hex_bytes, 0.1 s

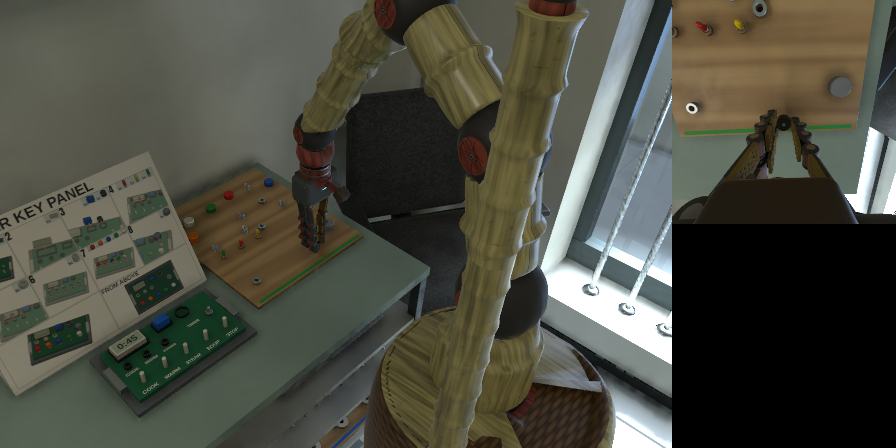R -26 888 1039, 0 100 0, 69 0 72, 20. Base. Camera 946, 1 63 78, 100 -2 0

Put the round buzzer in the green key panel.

8117767A3800800800E24800800800
